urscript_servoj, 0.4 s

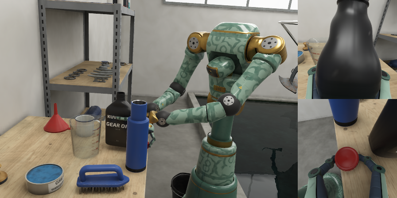R joints -3 23 -16 94 -135 38 -122, 385 -135 23, 62 44 -65, 58 -81 1, 34, tips 0 -23 96, 0 22 96. L joints 42 -4 -71 52 -142 -11 -89, 460 -203 150, 57 -82 -5, -82 -57 0, 50, tips 0 30 97, 0 -30 98. Torso joints 572. Camera 1040 547 520, -67 -68 -30, -73 68 6
servoj([-0.0439, 0.4063, -0.2750, 1.6388, -2.3553, 0.6668, -2.1303]) # right
rq_move(150) # right
set_thumb([0.000, -0.023, 0.096]) # right
set_index([0.000, 0.022, 0.096]) # right
servoj([0.7351, -0.0709, -1.2405, 0.9156, -2.4813, -0.2001, -1.5575]) # left
rq_move(103) # left
set_thumb([0.000, 0.030, 0.097]) # left
set_index([0.000, -0.030, 0.098]) # left
set_torso([0.572])

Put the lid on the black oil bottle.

servoj([-0.2215, 0.5473, -0.1301, 1.9980, -2.3279, 0.8220, -2.0033]) # right
rq_move(196) # right
set_thumb([0.000, -0.013, 0.094]) # right
set_index([0.000, 0.009, 0.093]) # right
servoj([0.7344, -0.0695, -1.2375, 0.9209, -2.4813, -0.1969, -1.5598]) # left
rq_move(149) # left
set_thumb([0.000, -0.004, 0.084]) # left
set_index([0.000, 0.017, 0.073]) # left
